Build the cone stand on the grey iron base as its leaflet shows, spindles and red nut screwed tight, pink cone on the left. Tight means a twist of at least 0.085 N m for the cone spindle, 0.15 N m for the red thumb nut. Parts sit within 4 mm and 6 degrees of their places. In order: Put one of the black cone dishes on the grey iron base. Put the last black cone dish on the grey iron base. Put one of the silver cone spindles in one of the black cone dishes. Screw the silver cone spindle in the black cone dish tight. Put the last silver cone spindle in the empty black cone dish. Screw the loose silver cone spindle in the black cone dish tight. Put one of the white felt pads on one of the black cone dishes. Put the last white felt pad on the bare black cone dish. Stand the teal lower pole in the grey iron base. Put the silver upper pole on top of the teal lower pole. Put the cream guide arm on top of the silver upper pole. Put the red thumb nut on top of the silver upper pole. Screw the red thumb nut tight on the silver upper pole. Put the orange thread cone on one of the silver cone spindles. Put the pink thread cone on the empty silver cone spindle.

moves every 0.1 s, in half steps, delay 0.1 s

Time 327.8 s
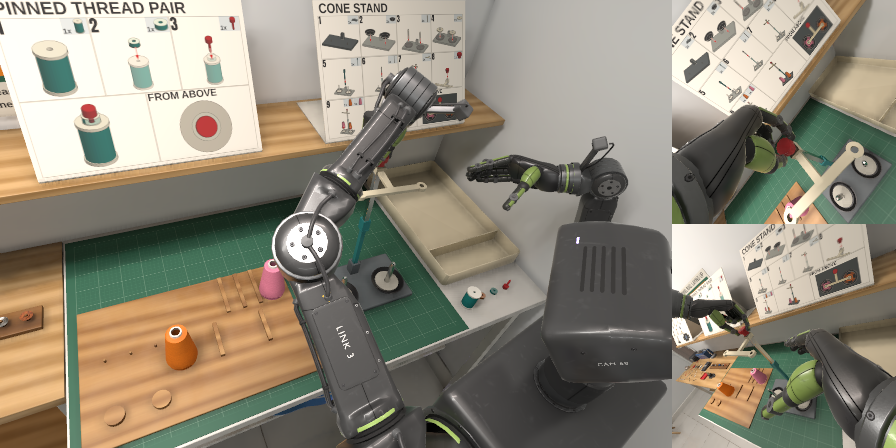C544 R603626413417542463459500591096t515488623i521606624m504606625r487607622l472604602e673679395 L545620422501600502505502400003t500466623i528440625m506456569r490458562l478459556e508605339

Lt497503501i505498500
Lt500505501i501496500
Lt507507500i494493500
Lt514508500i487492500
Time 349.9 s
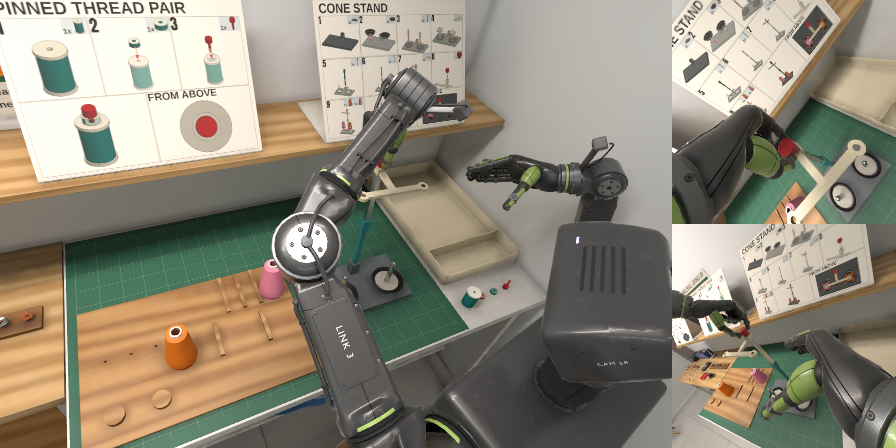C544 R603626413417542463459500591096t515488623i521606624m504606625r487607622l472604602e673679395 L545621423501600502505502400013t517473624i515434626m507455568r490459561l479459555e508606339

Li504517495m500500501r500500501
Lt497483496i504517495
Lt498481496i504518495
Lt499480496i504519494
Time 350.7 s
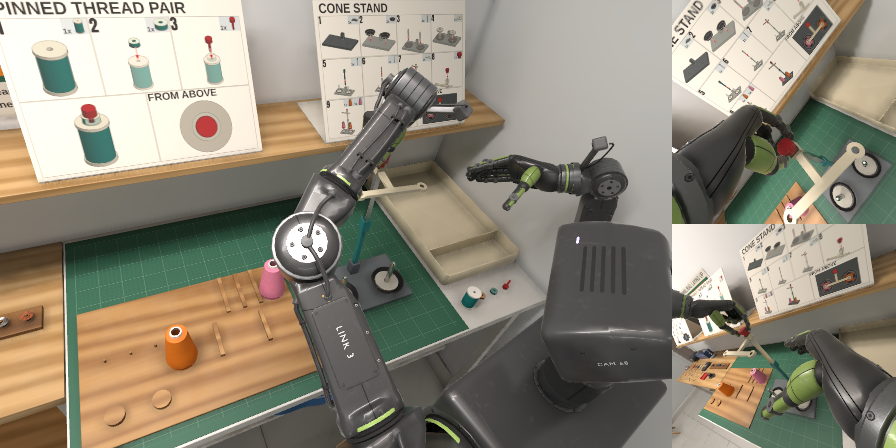C544 R603626413417542463459500591096t515488623i521606624m504606625r487607622l472604602e673679395 L545621422501600502505502400005t502467624i527439625m507455569r490459562l478459556e508606339

Lt497502500i505499499
Lt497503500i504497499
Lt501506500i499494500
Lt509509500i491491500
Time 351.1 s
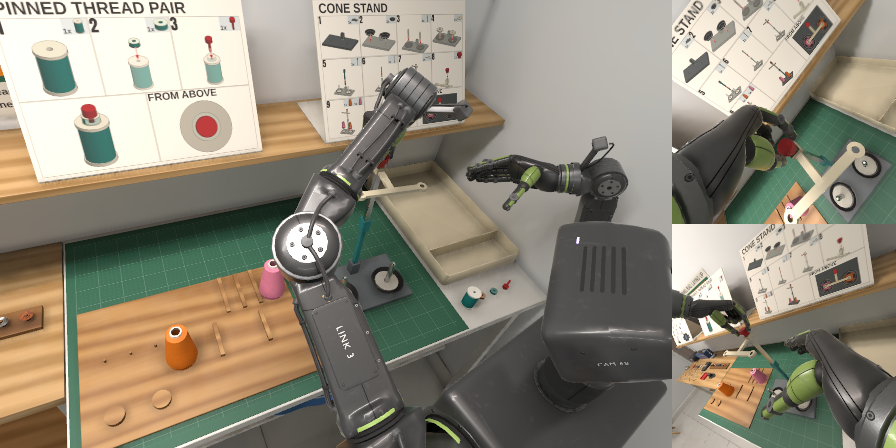C544 R603626413417542463459500591096t515488623i521606624m504606625r487607622l472604602e673679395 L545621422501600502505502400005t498467624i533439625m507455569r490459562l478459556e508606339

Lt516509500i485492500
Lt517506500i485495500
Lt511499499i491502500
Lt505489498i498511498
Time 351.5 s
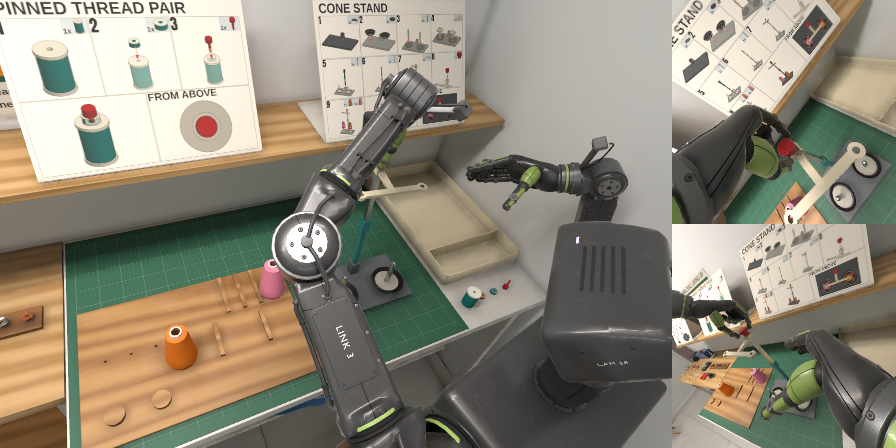C544 R603626413417542463459500591096t515488623i521606624m504606625r487607622l472604602e673679395 L545621423501600502505502400019t512477624i519430625m507455569r490459562l478459556e508606339

Lt501482496i501518496
Lt497484496i502518496
Lt497485496
Lt497484496i504517495
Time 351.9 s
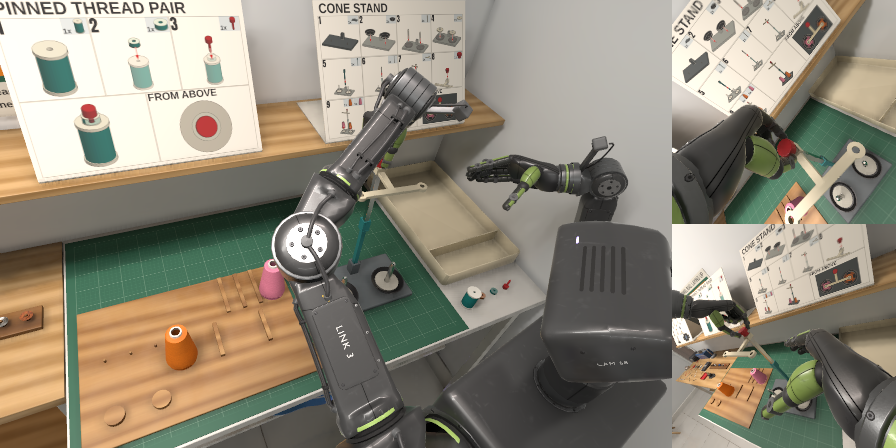C544 R603626413417542463459500591096t515488623i521606624m504606625r487607622l472604602e673679395 L545621423501600502505502400013t516472624i515434625m507455569r490459562l478459556e508606339

Lt497483496i505517495
Lt497482496i505518494
Lt498481496i504518494
Lt500480496
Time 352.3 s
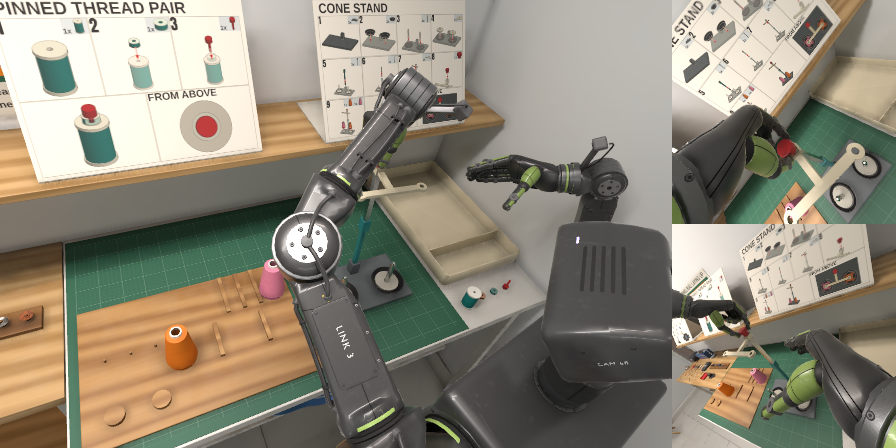C544 R603626413417542463459500591096t515488623i521606624m504606625r487607622l472604602e673679395 L545620423501600502505502400011t510472624i520435626m507455569r490459562l478459556e508606339

Lt502480497i501518495
Lt504480497i499518495
Lt497497500i504504500
Lt496501500i504500500
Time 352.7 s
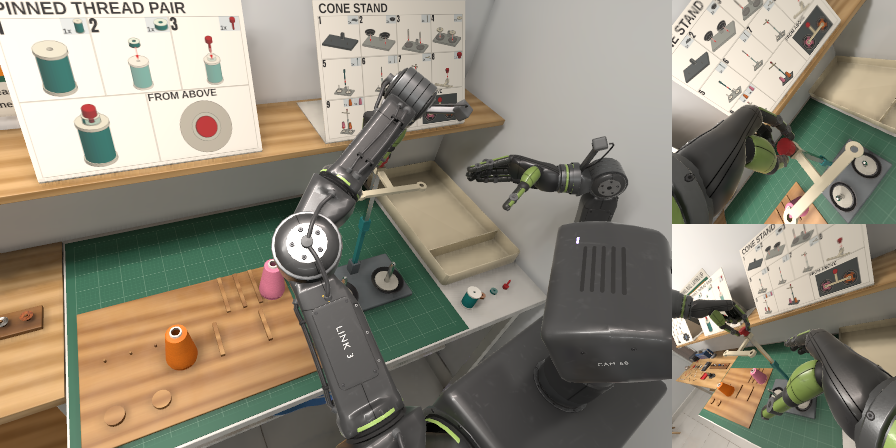C544 R603626413417542463459500591096t515488623i521606624m504606625r487607622l472604602e673679395 L545620422501600502505502400004t502466624i529440626m507455569r490459562l478459556e508606339

Lt496503500i504498500
Lt499504500i501496500
Lt506507500i495492500
Lt514509500i487491500
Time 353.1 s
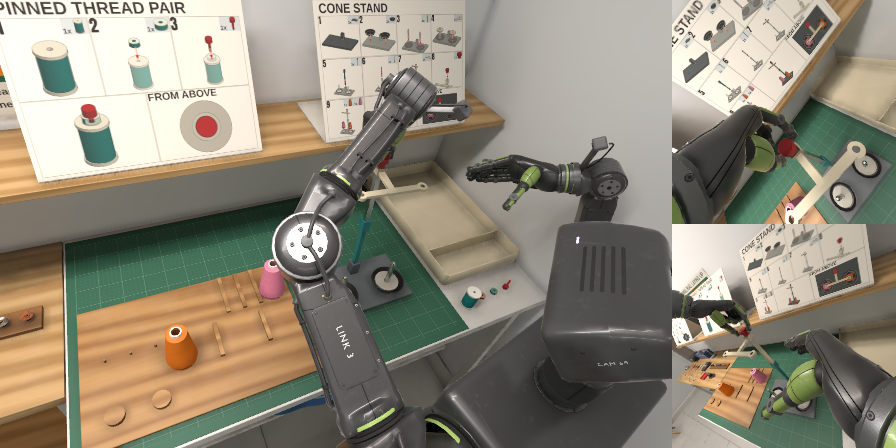C544 R603626414417542463459500591096t515488623i521606624m504606625r487607622l472604602e673679395 L545621423501600502505502400006t497468624i533439626m507455569r490459562l478459556e508606339

L499498494t517508500i483493500
Lt513502500i488499500
Lt507493499i495508499
L499498497t502485497i500516497
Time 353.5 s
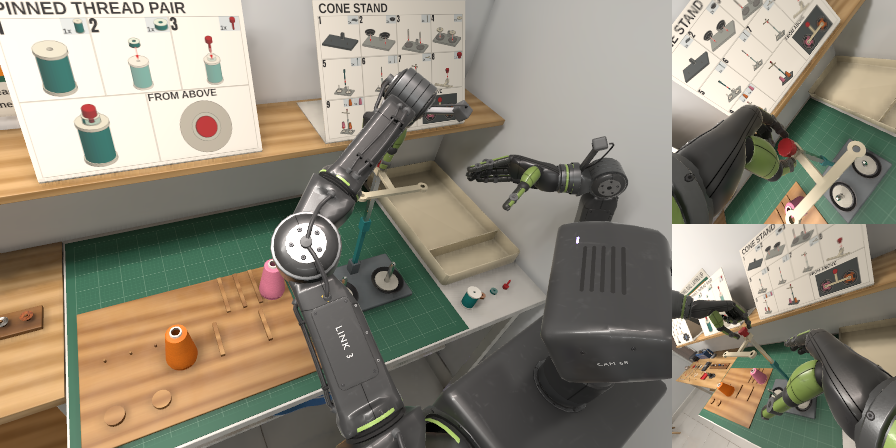C544 R603626413417542463459500591096t515488623i521606624m504606625r487607622l472604602e673679395 L545621422501600502505502400019t515477624i516430626m507455569r490459562l478459556e508606339

Lt501482496i502518495
Lt497484496i503517495
hold
Lt496483496i504517495
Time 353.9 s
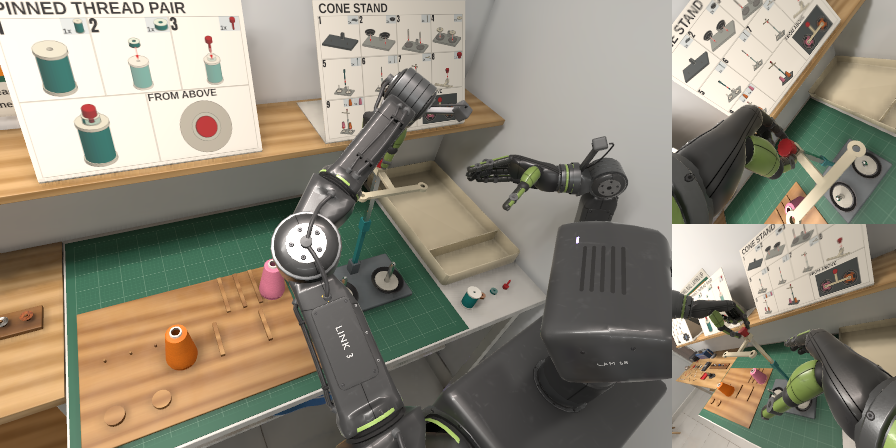C544 R603626413417542463459500591096t515488623i521606624m504606625r487607622l472604602e673679395 L545621422501600502505502400013t516473624i515434625m507455569r490459562l478459556e508606339

Lt497482496i504518495
Lt498481496i505518494
Lt499480496i504519494
Lt501480496i502519494
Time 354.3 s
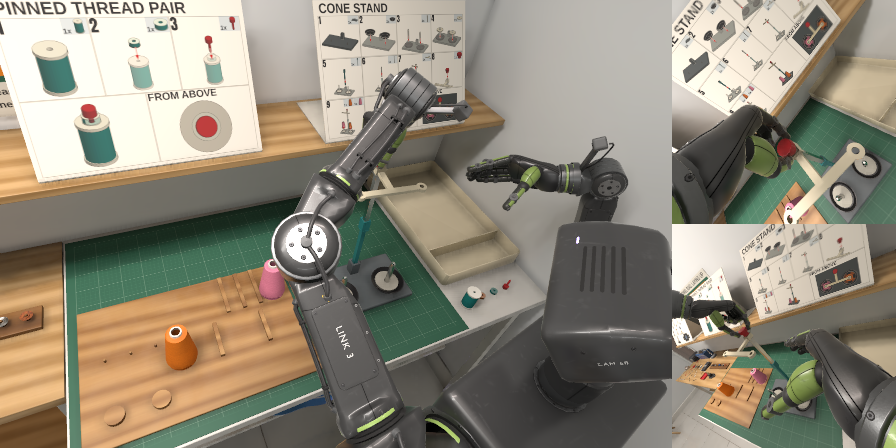C544 R603626413417542463459500591096t515488623i521606624m504606625r487607622l472604602e673679395 L545621422501600502505502400011t508471624i521435626m507455569r490459562l478459556e508606339

Lt503481497i499519495
Lt505482498i496518495
Lt497500501i503501500
Lt496503501i504498500
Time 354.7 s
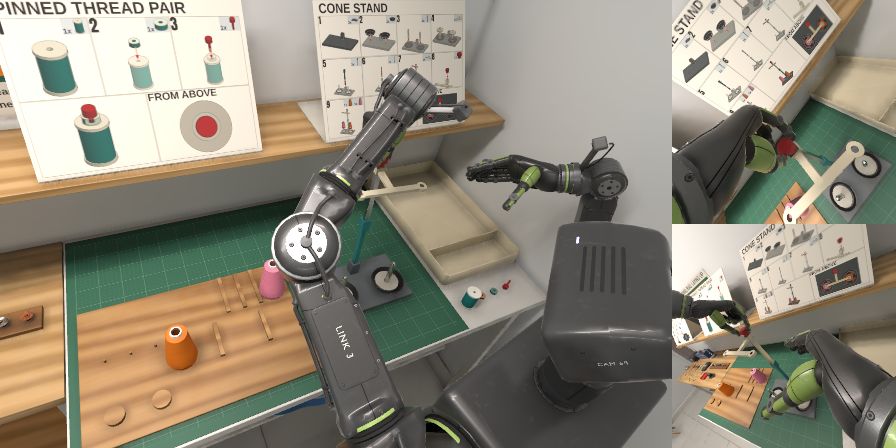C544 R603626413417542463459500591096t515488623i521606624m504606625r487607622l472604602e673679395 L545621422501600502505502400002t500465624i529441626m507455569r490459562l478459556e508606339

Lt498504500i504496500
Lt503507500i498493500
Lt511509500i490491500
Lt517509500i484492500
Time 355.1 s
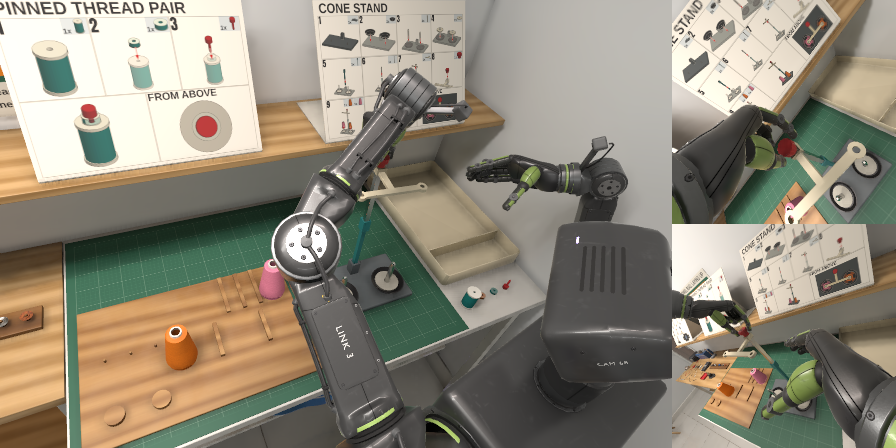C544 R603626414417542463459500591096t515488623i521606624m504606625r487607622l472604602e673679395 L545621422501600502505502400008t498469624i532437626m507455569r490459562l478459556e508606339

Lt516504500i486497500
Lt509497499i492504499
Lt503488497i498513497
Lt501482496i502518496
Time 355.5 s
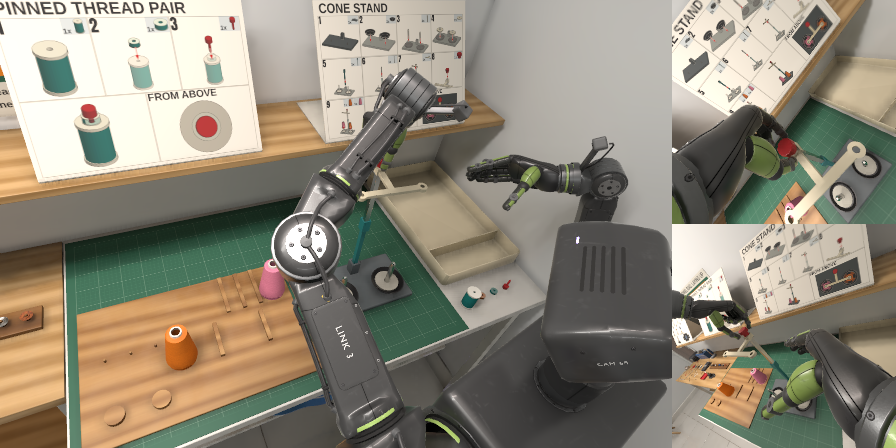C544 R603626413417542463459500591096t515488623i521606624m504606625r487607622l472604602e673679395 L545621422501600502505502400017t516476625i516431626m507455569r490459562l478459556e508606339

Lt497484496i502517496
Lt497484496i503517496
Lt497484496i504517495
Lt498483496
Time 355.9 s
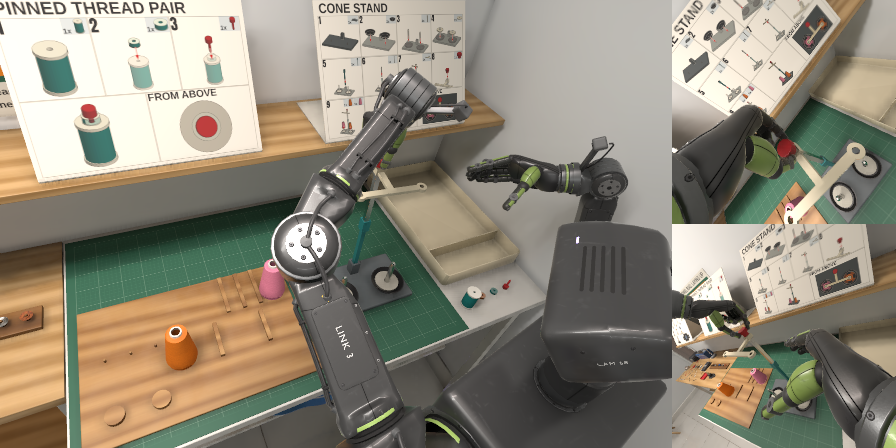C544 R603626413417542463459500591096t515488623i521606624m504606625r487607622l472604602e673679395 L545621422501600502505502400013t514473624i515434626m507455569r490459562l478459556e508606339

Lt498481495i505518494
Lt499480496
Lt500480496i503518494
Lt502480497i500519495
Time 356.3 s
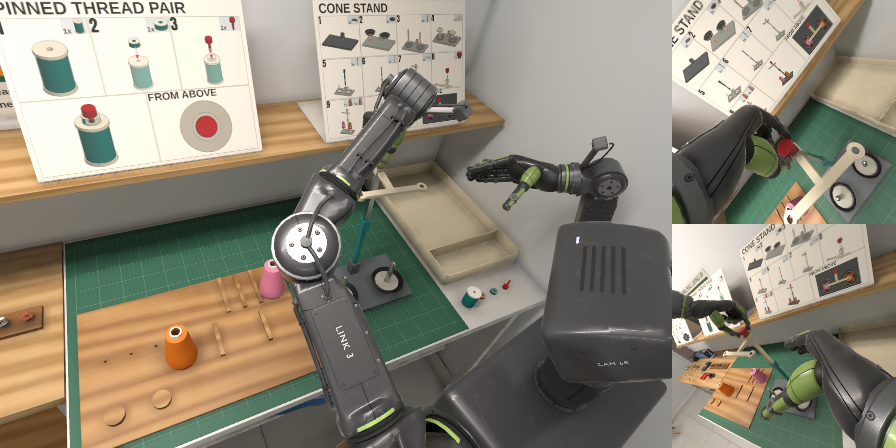C544 R603626413417542463459500591096t515488623i521606624m504606625r487607622l472604602e673679395 L545621422501600502505502400010t507471624i523436626m507455569r490459562l478459556e508606339

Lt503480497
Lt496498500i502503500
Lt496501500i504499500
Lt496503501i504497500
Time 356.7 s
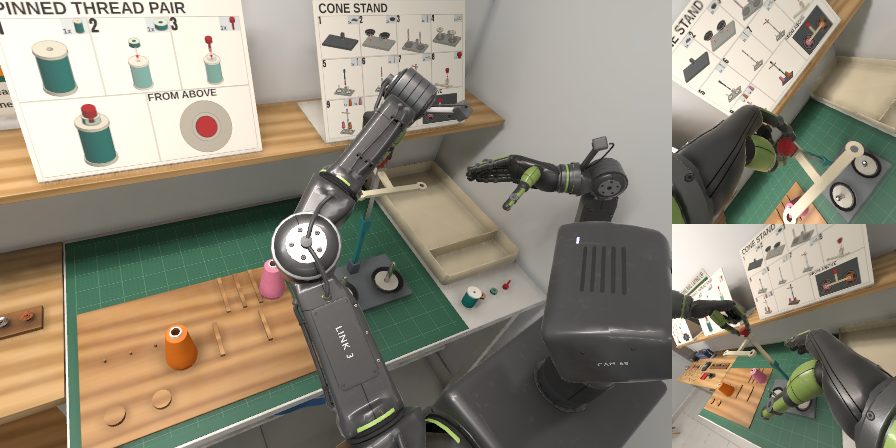C544 R603626413417542463459500591096t515488623i521606624m504606625r487607622l472604602e673679395 L545621422501600502505502400002t500466624i530441626m507455569r490459562l478459556e508606339

Lt500505500i500495500
Lt508508500i493492500
Lt516509500i486492500
Lt517507500i484494500
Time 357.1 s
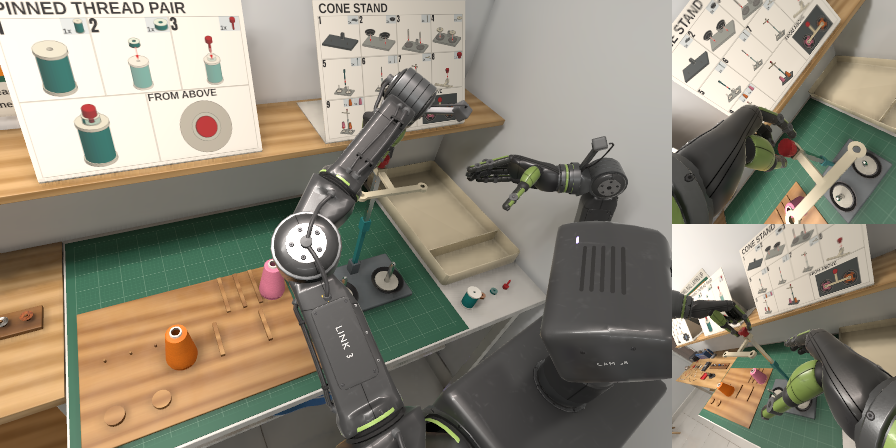C544 R603626414417542463459500591096t515488623i521606624m504606625r487607622l472604602e673679395 L545621422501600502505502400010t500471625i530435626m507455569r490459562l478459556e508606339

Lt511501499i489500499
Lt505491498i496509498
Lt502483496i501517496
Lt501482496i502518496
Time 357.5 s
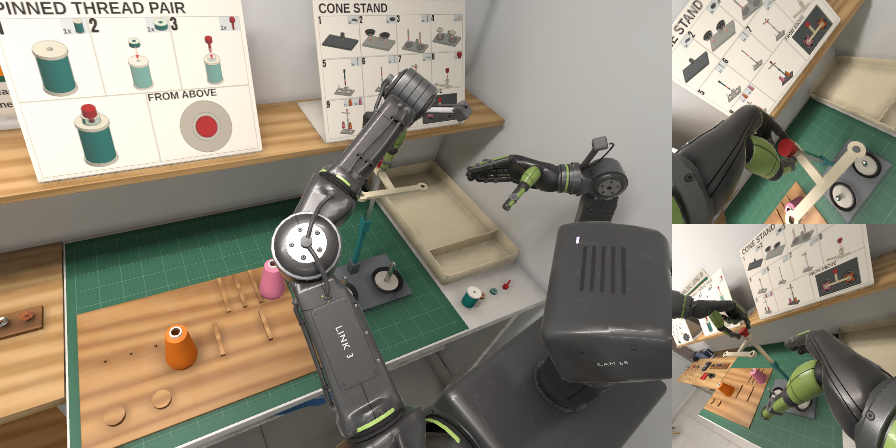C544 R603626413417542463459500591096t515488623i521606624m504606625r487607622l472604602e673679395 L545621422501600502505502400016t516475624i515432625m507455569r490459562l478459556e508606339

Lt497484496i503517496
Li504517495
Lt497483496i505517495
Lt497482496i504518495
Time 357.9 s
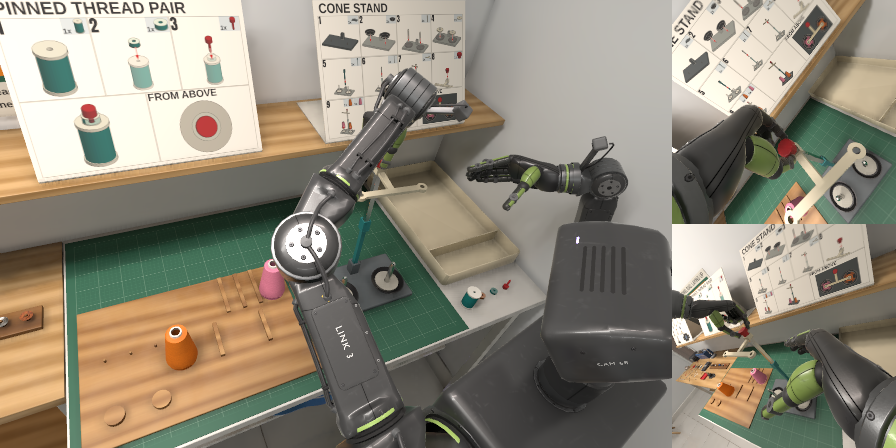C544 R603626413417542463459500591096t515488623i521606624m504606625r487607622l472604602e673679395 L545621422501600502505502400013t514473624i516434626m507455569r490459562l478459556e508606339

Lt498481496i504518495
Lt500480496i503519494
Lt501479496
Lt503480497i498518494
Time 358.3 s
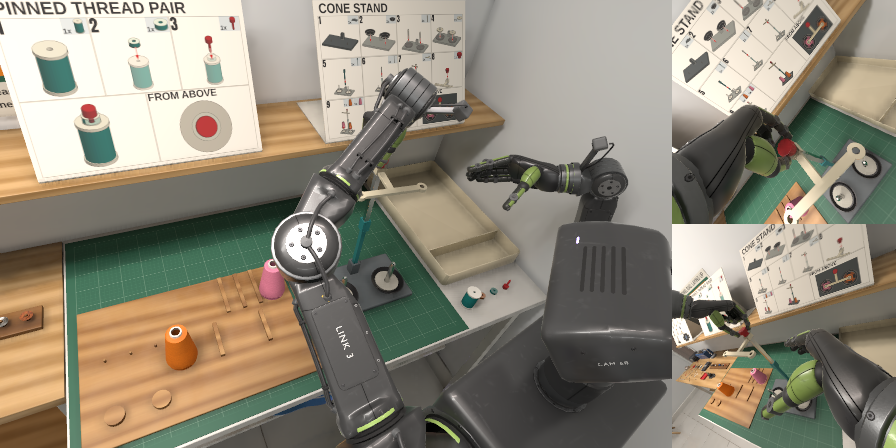C544 R603626413417542463459500591096t515488623i521606624m504606625r487607622l472604602e673679395 L545621422501600502505502400009t505470624i525437626m507455569r490459562l478459556e508606339

hold
Lt497501500i504501500
Lt496504500i505498500
Lt498505501i503496500
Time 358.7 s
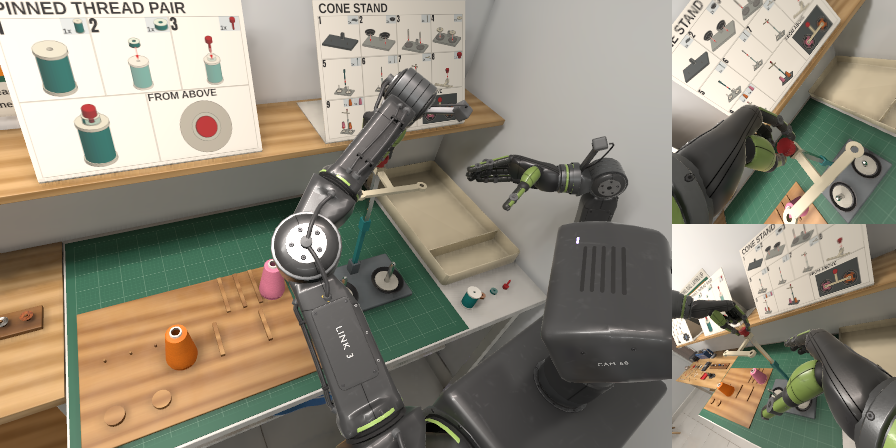C544 R603626413417542463459500591096t515488623i521606624m504606625r487607622l472604602e673679395 L545621422501600502505502400002t499465623i530441625m507455569r490459562l478459556e508606339

Lt505508500i497493500
Lt513509500i489491500
Lt518508500i484493500
Lt514503500i486497500
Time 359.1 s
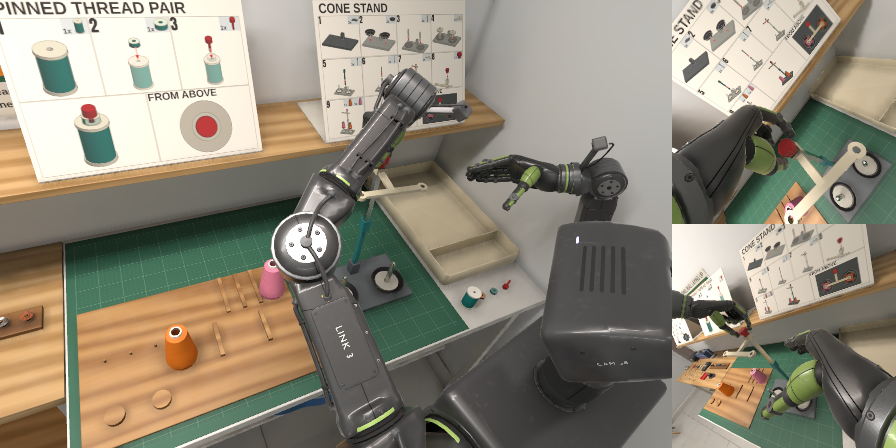C544 R603626414417542463459500591096t515488623i521606624m504606625r487607622l472604602e673679395 L545621422501600502505502400013t503473624i528433625m507455569r490459562l478459556e508606339

Lt508495499i493506499
Lt503486498i500514498
Lt501482496i502518496
Lt497484496i503517496
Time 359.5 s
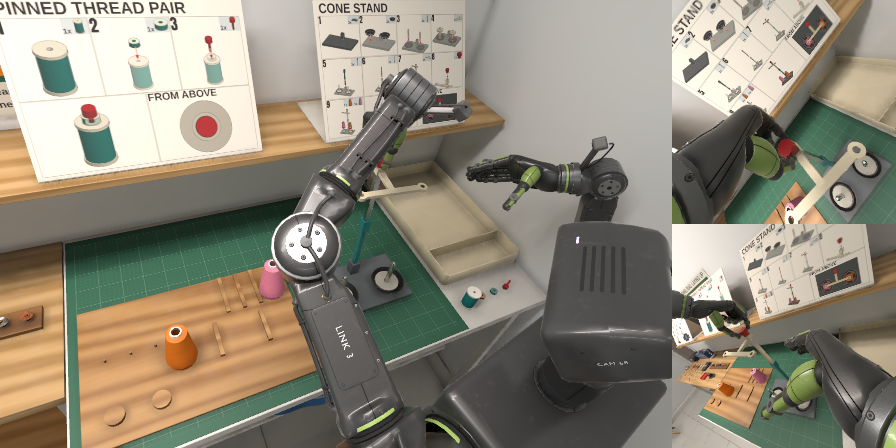C544 R603626413417542463459500591096t515488623i521606624m504606625r487607622l472604602e673679395 L545621422501600502505502400014t517474624i515433625m507455569r490459562l478459556e508606339

Li503517495
Lt497484496i504517495
Lt497483496i504517495
Lt498481496i504518495
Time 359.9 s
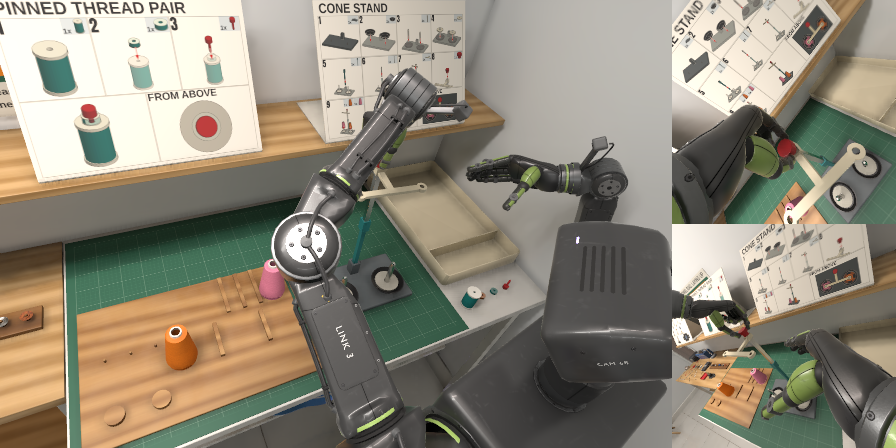C544 R603626413417542463459500591096t515488623i521606624m504606625r487607622l472604602e673679395 L545621422501600502505502400013t513473624i517434626m507455569r490459562l478459556e508606339

Lt498480496i503518494
Lt501480496i502518494
Lt503480497i500519495
Lt504481497
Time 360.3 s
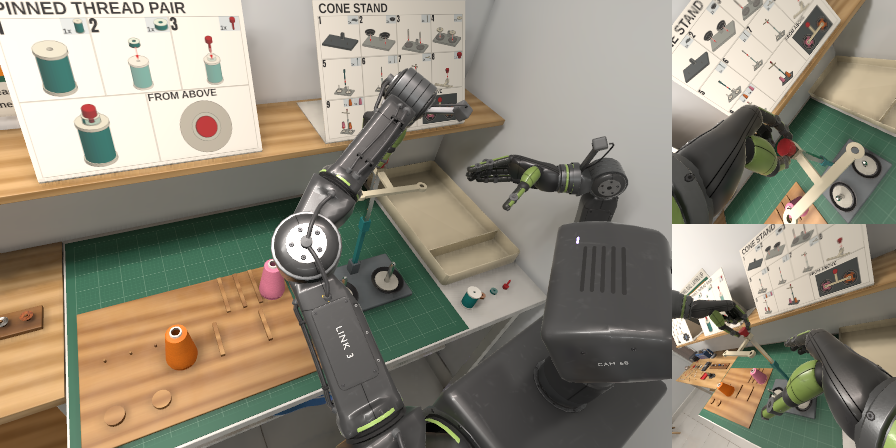C544 R603626413417542463459500591096t515488623i521606624m504606625r487607622l472604602e673679395 L545621422501600502505502400007t504469624i526437626m507455569r490459562l478459556e508606339

Lt497499500i503502500
Lt496502500i504498499
L499500497t497504501i504497500
Lt501506500i499494500
